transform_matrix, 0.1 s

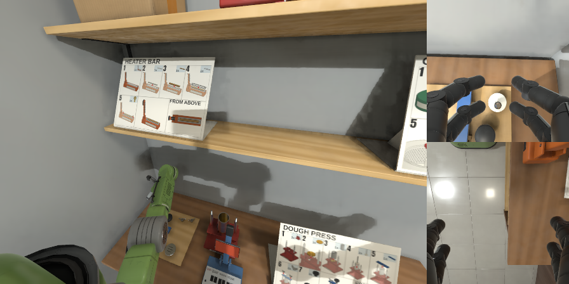R 219 -582 233, 0 0 -100, 100 3 0, 126, tips 18 -74 147, 18 74 147, -18 74 147, -18 -74 147. L 560 547 171, -1 53 -85, 100 2 0, 32, tips 19 24 147, 18 -24 146, -18 -24 146, -18 24 146. Base. Camera 119 28 871, 82 28 -49, 32 -95 0
right matrix: -0.031 1.000 -0.001 0.219 1.000 0.031 0.001 -0.582 0.001 -0.001 -1.000 0.233; gripper: 0.126; thumb: 0.018 -0.074 0.147; index: 0.018 0.074 0.147; middle: -0.018 0.074 0.147; ring: -0.018 -0.074 0.147
left matrix: -0.013 1.000 -0.010 0.560 0.848 0.016 0.530 0.547 0.530 -0.002 -0.848 0.171; gripper: 0.032; thumb: 0.019 0.024 0.147; index: 0.018 -0.024 0.146; middle: -0.018 -0.024 0.146; ring: -0.018 0.024 0.146
base: 0.000 0.000 0.000

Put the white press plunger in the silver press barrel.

right matrix: -0.031 1.000 0.000 0.219 1.000 0.031 0.001 -0.582 0.001 0.000 -1.000 0.233
left matrix: -0.014 1.000 -0.007 0.561 0.847 0.015 0.531 0.547 0.531 0.001 -0.847 0.145; ring: -0.018 0.023 0.146
